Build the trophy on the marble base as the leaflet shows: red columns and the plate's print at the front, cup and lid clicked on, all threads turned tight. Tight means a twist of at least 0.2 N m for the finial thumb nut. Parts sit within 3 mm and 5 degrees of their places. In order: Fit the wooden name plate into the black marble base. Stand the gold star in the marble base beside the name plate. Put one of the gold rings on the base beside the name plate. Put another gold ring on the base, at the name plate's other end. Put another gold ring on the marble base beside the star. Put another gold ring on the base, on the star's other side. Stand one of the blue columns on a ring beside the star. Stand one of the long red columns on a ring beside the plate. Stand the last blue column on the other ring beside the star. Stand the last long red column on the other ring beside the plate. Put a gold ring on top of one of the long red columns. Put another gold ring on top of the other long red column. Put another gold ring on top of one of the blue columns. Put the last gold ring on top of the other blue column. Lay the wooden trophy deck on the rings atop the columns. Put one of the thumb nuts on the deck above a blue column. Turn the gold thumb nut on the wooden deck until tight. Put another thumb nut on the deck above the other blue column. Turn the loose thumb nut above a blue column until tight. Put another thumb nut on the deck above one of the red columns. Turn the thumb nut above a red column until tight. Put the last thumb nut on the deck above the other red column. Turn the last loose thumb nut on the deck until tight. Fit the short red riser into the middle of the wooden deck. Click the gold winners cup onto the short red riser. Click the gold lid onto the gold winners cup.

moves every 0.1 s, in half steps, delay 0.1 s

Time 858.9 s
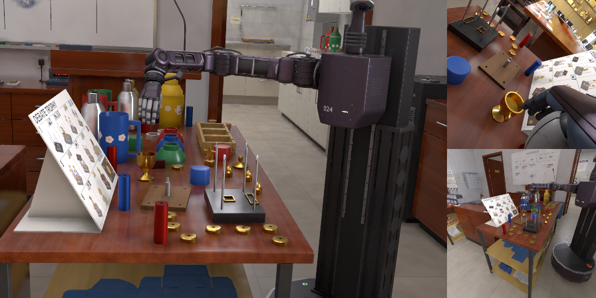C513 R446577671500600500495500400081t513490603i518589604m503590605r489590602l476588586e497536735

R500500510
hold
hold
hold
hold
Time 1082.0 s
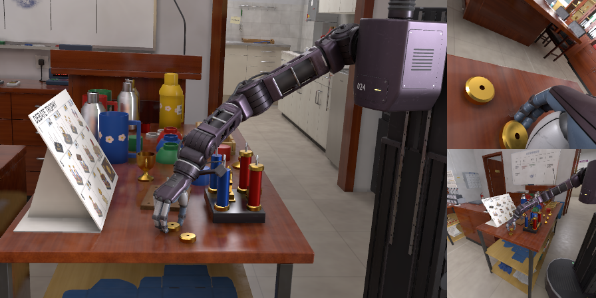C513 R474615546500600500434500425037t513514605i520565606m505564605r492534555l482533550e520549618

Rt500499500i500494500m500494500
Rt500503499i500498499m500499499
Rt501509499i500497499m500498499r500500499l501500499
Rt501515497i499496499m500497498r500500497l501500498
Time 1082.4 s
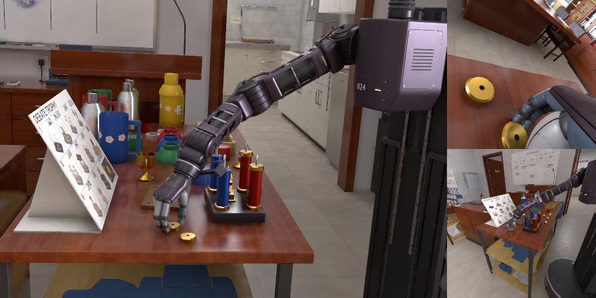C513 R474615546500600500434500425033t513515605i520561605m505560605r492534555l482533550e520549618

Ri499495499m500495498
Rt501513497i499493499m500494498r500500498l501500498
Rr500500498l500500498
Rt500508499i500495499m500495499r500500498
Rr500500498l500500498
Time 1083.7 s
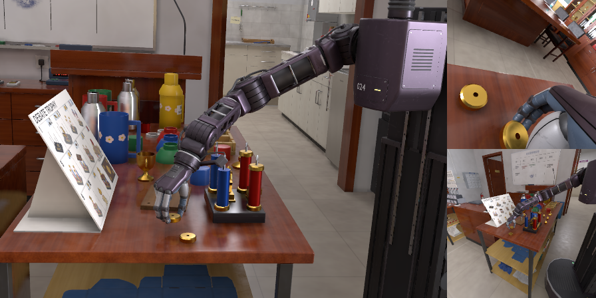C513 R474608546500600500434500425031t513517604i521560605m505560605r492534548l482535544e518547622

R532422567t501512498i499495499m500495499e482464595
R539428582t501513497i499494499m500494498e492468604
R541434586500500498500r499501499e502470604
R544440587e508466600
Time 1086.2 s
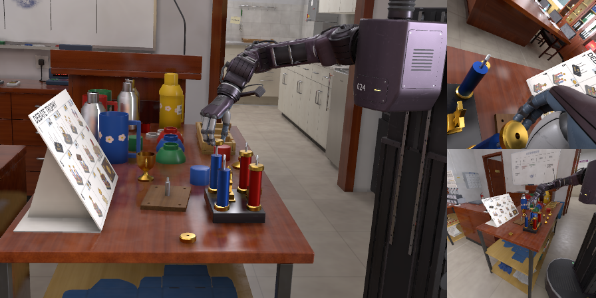C513 R497575598500600500434500425031t513517605i520561605m505560605r491536547l482535543e528526681

R502510500
R502512500
R502512498
hold
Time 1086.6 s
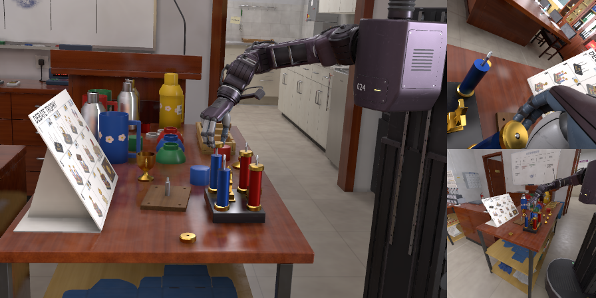C513 R497577598500600500434500425031t513517605i520561605m505560605r491536547l482535543e528527681

hold
R502500500
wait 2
R502508498
R502518498
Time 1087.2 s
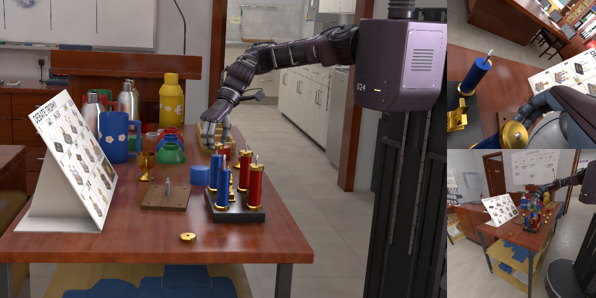C513 R497578598500600500434500425031t513517605i520561605m505560605r491536547l482535543e528527681

R502524500
R502522500t500507498i499497499m500497499
R502514500t500502500i500499500m500499500
Rt500499500i500501500m500501500
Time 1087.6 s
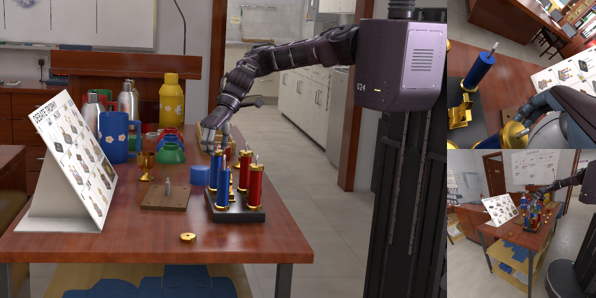C513 R497583598500600500434500425031t513517604i520561605m505560605r491536547l482535543e528529681

Rt500497500i500503500m500503500
Rt500495500i500505500m500505500
Rt500492500i500509500m500509500r500499504l500499503
Rt500494500i500506500r500499503
Rt500497500r500498505l501498504
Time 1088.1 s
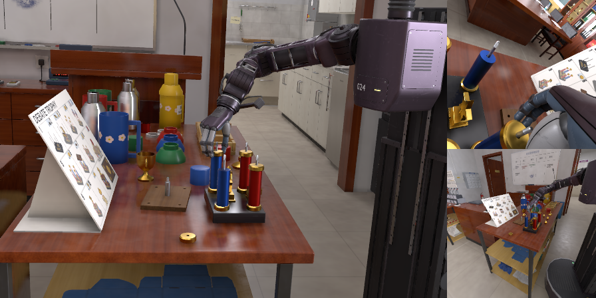C513 R497583599500600500434500425043t513511605i520567605m505566605r491536548l482535544e528529681

Rr500499504l500500502
Rr500499504l500500501
Rr500500502l500500501
Rr500500502
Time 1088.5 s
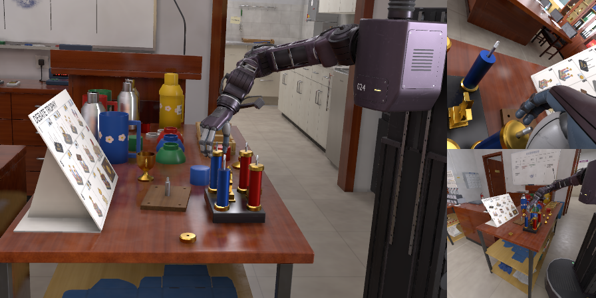C513 R497583599500600500434500425050t513508605i520570605m505570605r491534554l481534548e528529681

Rl501500501
Rl501500501
hold
Rl500500501
R502474498
R502428498500502500500
R495416476500510500500e481474485
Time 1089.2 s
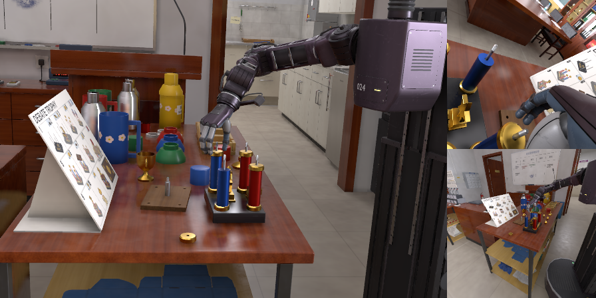C513 R497579598500600500434500425050t513508605i520570605m505570605r491534556l482533550e528529681

R490440439500518500500e456494443
R483474405500522500500l501499500
R478494388500522500500e441518389
R477506386500522500500e446498384
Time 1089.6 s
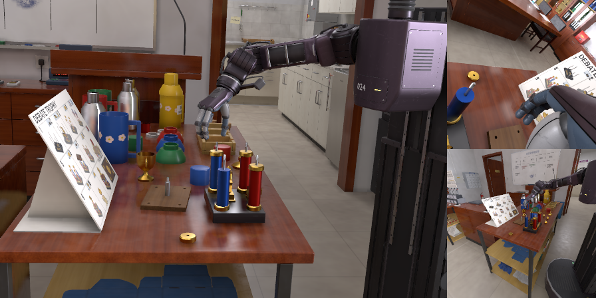C513 R494569585500600500425500434050t513508605i520570605m505570605r491534556l482533550e520527671

R480510388500522502500e454480381
R480510388500522502500e463470375
R480510388500522502500e473462375
R478512390500522502500e486458376
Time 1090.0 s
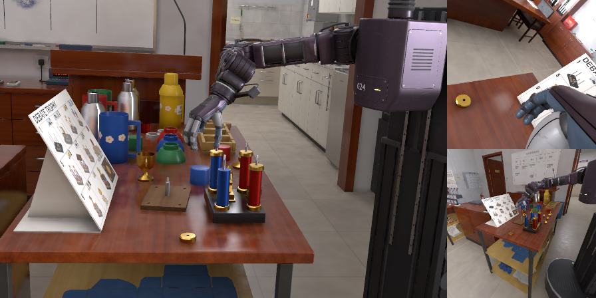C513 R490571561501600500415501447050t513508605i520570605m505570605r491534556l482533550e511524645

R478512388500522502500e500470367
R479526396498522502500e514502375
R484550407498524502500e526528387
R489576433498526502500e533550402
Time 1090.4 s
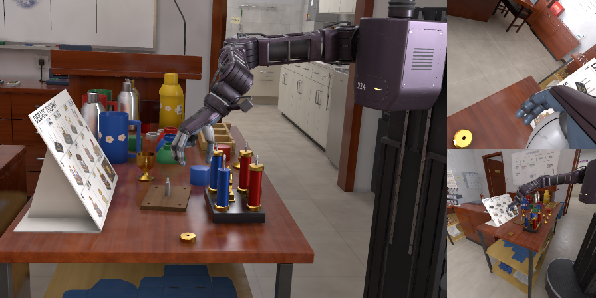C513 R485576538500600501407501462050t513508605i520570605m505570605r491534556l482533550e511519617

R494596460498526502500e537562427
R499612484498524500500i500501500e537566448
R500618498498522500500
R500590502500516502500
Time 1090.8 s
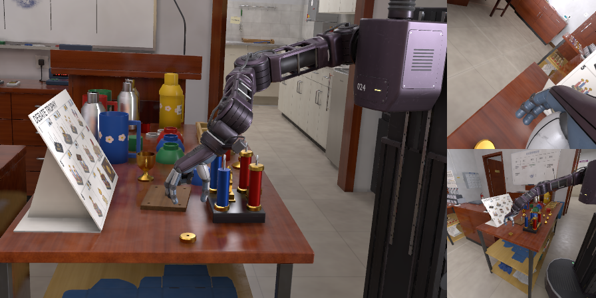C513 R484596530501600500402501480050t513508605i520570605m505570605r491534556l482533550e518531601

R502548502500508502500
R502514502
hold
hold
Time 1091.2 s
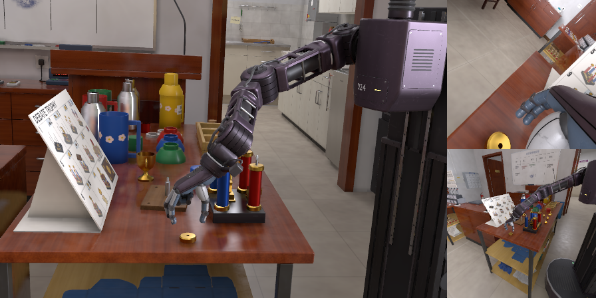C513 R484605531500600500401500485050t513508605i520571605m505570605r491534556l482533550e523538597

hold
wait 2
R502500502
hold
hold
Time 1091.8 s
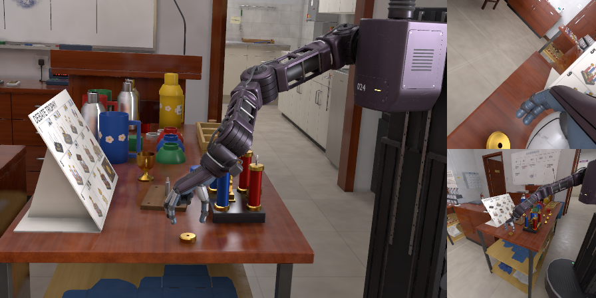C513 R484605531500600500401500485050t513508605i520571605m505570605r491534556l482533550e523538597

hold
R502524500
R502548500
R502550500
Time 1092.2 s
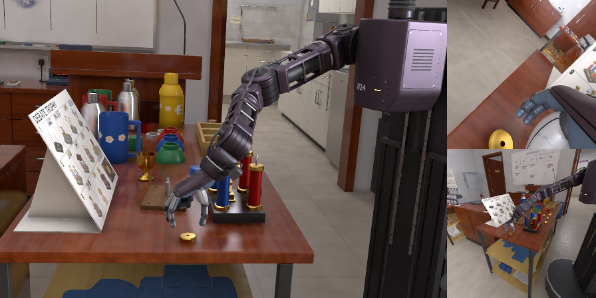C513 R484609531500600500401500485050t513508605i520571605m505570605r491534556l482533550e524539596

R502536500
R502520502
hold
hold
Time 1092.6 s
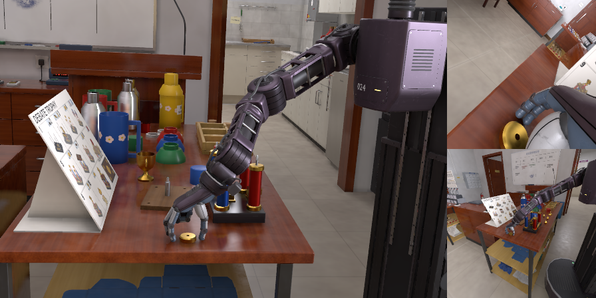C513 R484615531500600500401500485050t513508605i520571605m505570605r491534556l482533550e528544593

Rt500505500i500495500m500495500
hold
Ri500495500m500495500
Rt500504500i500495500m500495500
Rt500504500i500495500m500495500
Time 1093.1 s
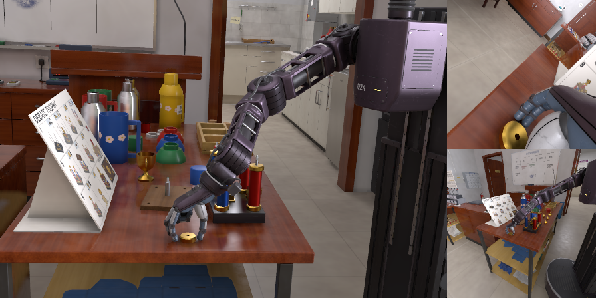C513 R484615531500600500401500485041t513512605i520566605m505566605r491534556l482533550e528544594

Rt500504500i500495500m500495500
Rt500505500i500495500m500495500
Rt500505500i500495500m500495500
Rt500501500i500499500m500499500
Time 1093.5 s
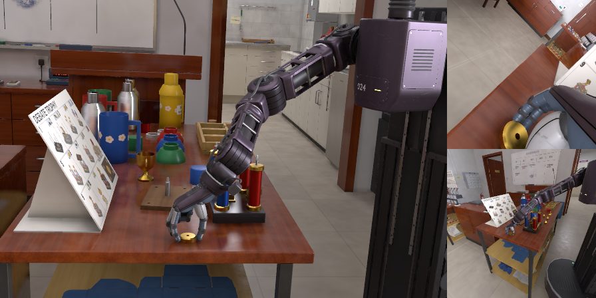C513 R484615531500600500401500485033t513514605i520560605m505560605r491534556l482533550e528544594

R502500500t500506499i499498499m500498499r500500499
Rt500511498i499496499m500497499r500500498l500501498
Rt501514497i499494499m500495498r500500497l500500498
Rl501500498
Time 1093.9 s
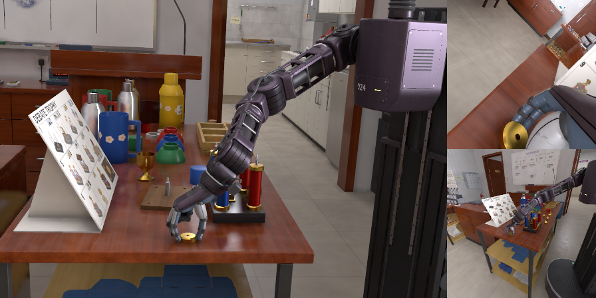C513 R484615531500600500401500485031t513515605i520559605m505559605r491534555l482533549e528544594

Rt501513498i499493499m500493498r500500498l501500498
Rr500500498
Rr500500498l500500498
hold
Rt501513497r500500498l500500498
R502494500500498500500
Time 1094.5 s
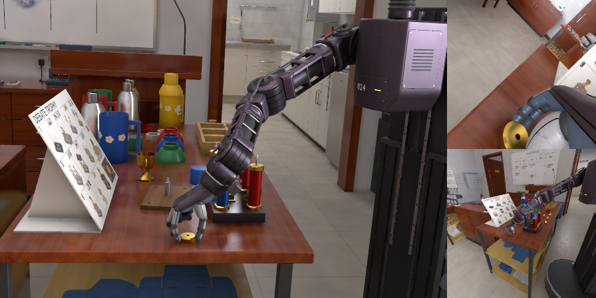C513 R484615531500600500401500485030t513516605i520559606m506559605r492533551l482533545e528544594

R502482500500496500500r500501498l500501499
R500460500500490500500
R502434500500484500500
R505412503500476500500
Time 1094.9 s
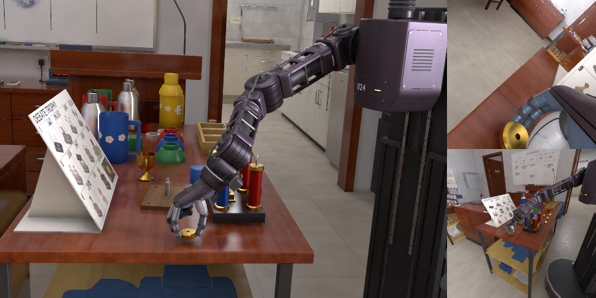C513 R484611531500600500402500481030t513516604i520559606m506559605r492534549l482534544e525542596

R508396509500468500500r500501499l500501499
R515392526500460500500e449434573
R527402546500458498500e455436591
R538414566502458498500e463442603
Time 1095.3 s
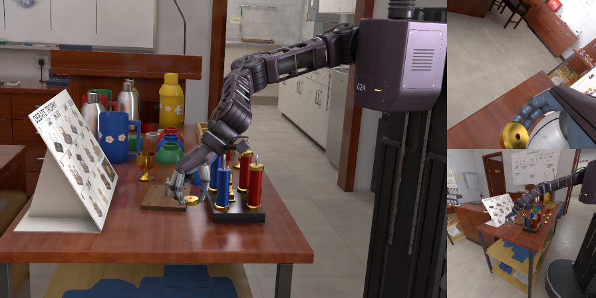C513 R485591533499600500408499460030t513516604i520559606m506559605r492535548l482535543e515531608

R546428577502460500500r500501499e475450609
R549436584502460500500
R552440586502460498500
R551456582502458498500
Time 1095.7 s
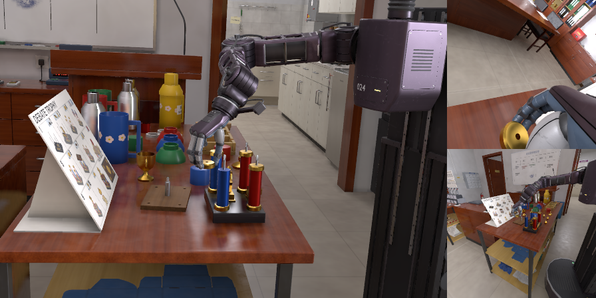C513 R493575549499600500424499435030t513516604i520559606m506559605r492536547l482535543e509520631

R545484575502454498500
R533502551500464498500
R517504523500482498500
hold
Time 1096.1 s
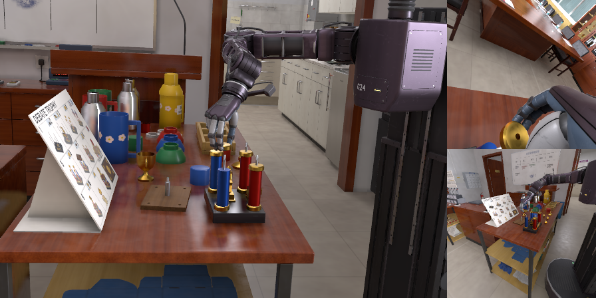C513 R502570564499600500446499416030t513516604i520559606m506559605r492536547l482535543e511516650

hold
hold
R502512500
R502524500502498500500
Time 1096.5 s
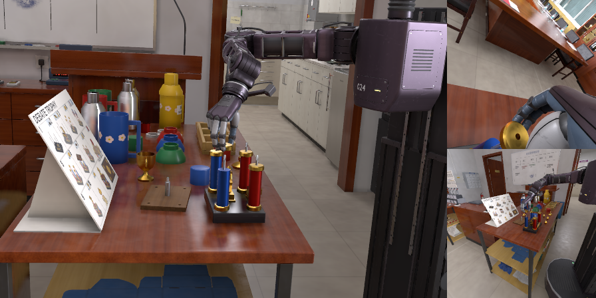C513 R502570564500600500448500415030t513516604i520559606m506559605r492536547l482535543e511516651

R502524500
R502516500500500500500
R502508500
hold
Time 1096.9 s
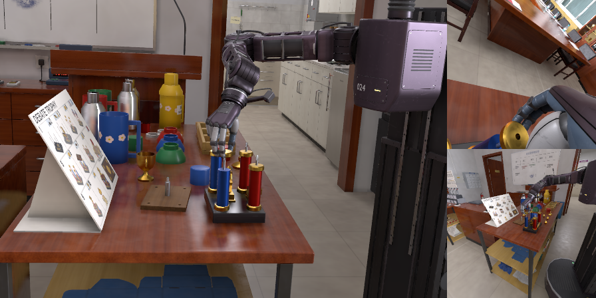C513 R502575565500600500448500414030t513516604i520559606m506559605r492536547l482535543e511518651

hold
R502504500
R502510500e500498498
R502514500
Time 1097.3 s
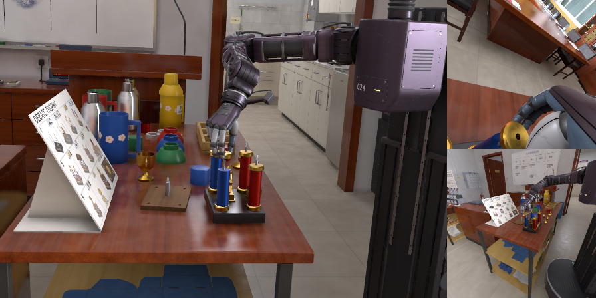C513 R502575565500600500448500415030t513516604i520559606m506559605r492536547l482535543e511519651

R502512498
hold
hold
hold
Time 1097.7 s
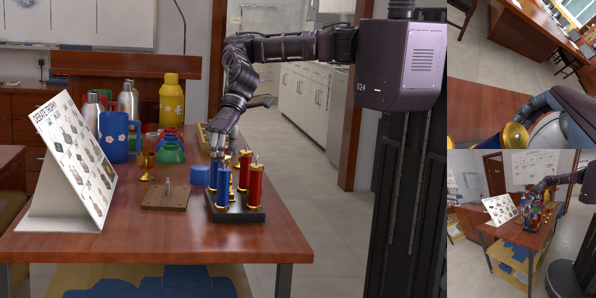C513 R502578565500600500448500415030t513516604i520559606m506559605r492536547l482535543e511519650

R502510500
R502518500
R502522500
R502522500t501510499i500495499m499495499
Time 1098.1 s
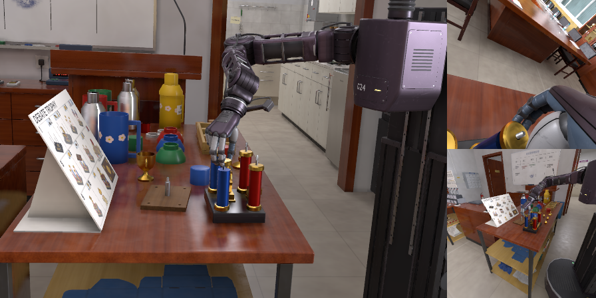C513 R502580565500600500448500415030t513516604i520559606m506559605r492536547l482535543e511520650

Rt500503500i500498500m500498500
R502504500t500499500i500501500m500501500
Rt500497500i499503500m500503500
Rt500495500i500505500m500505500
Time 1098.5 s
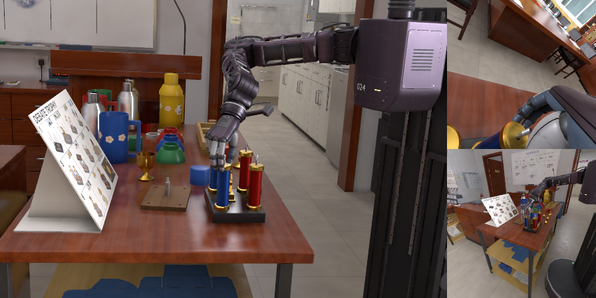C513 R502583565500600500448500415033t513514605i520560606m505560606r492536547l482535543e511522650

Rt500491500i500512500m500510500r500500503l500499503
Rt500495500i500509500r500499503
Rt500498500i500505500r500498506l501498505
Rr500499504l500500503
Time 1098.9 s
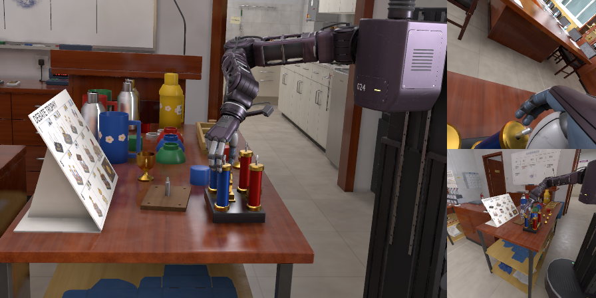C513 R502583565500600500448500415050t513508605i520571606m505570606r492535550l482534546e511522650

Rt500501500l500500502
Rr500500502l500500501
Rl500500501
hold
Rr500500501l500500501
R497484505t500502500m500498500l501499501
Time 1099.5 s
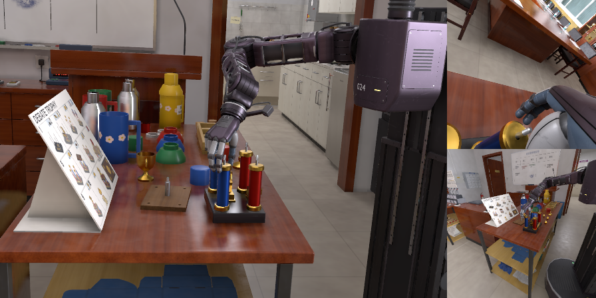C513 R502583565500600500448500415050t513508605i520571606m505571606r492534555l482533549e511522650

R485458515500498500500t500507499i499498499m500496499r500500499l501500500
R465458531500494500500t500502500i500497500m500497500r500500501l500500501
R447488549500492500500t500501500i500501500m500499500
R435514562500492500500t500505500i500498500m500496500r500500499l500500499
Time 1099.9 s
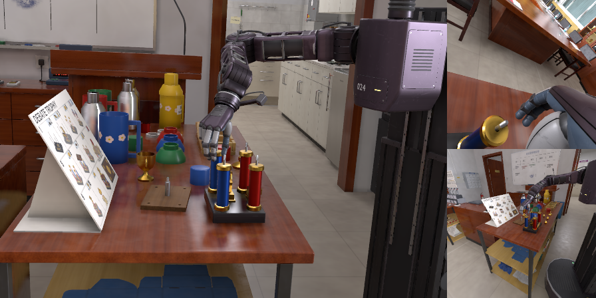C513 R497577569500600500451500413043t513512604i520569606m505567605r492534555l482533550e512518654

R433528562500492500500t500501500i500496500m500498500r499500500l501500500e513496536
R433530562500492500500t500504500i500498500m500498500e512498528
R433530562500492500500t499500500i500496500m500499500r500500501e508502519
R433532562500490502500t500502500i500498500m500498500
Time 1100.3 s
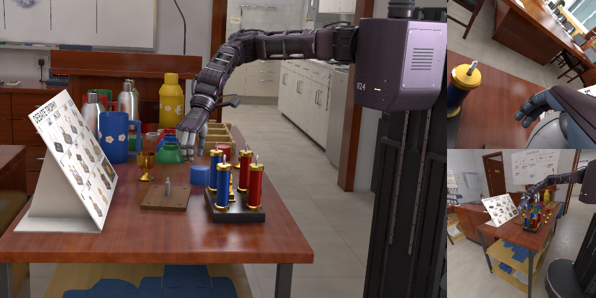C513 R482583583501600500456500410038t513515605i520566606m505565605r491534556l482533550e514517662

R433532562500490502500t500507499i500496499m500496499r500500498l500500499
R440540557500490502500t500501500i500499500m500499500r500500499l500499500
R452556544500490502500t500505499i500496499m500497499l500500499
R471552528t500500501i500497500m500498500r500500501l500500501
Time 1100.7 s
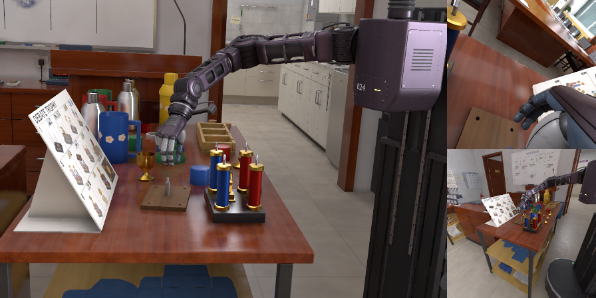C513 R468591595500600500462500408031t513519604i520563605m505562605r492534555l482533550e516521664

R488528513500496500500t500502500i500499500m500499500l500501500
Rt500499501i500499501m500499501
Rt500499500i500499500
Rl500499500
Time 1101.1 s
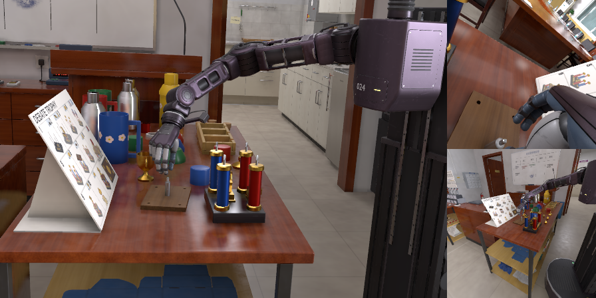C513 R465596598501600500464500407028t513520605i520561606m505560605r492534555l482533550e516527662

hold
hold
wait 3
R502528498
R504558497
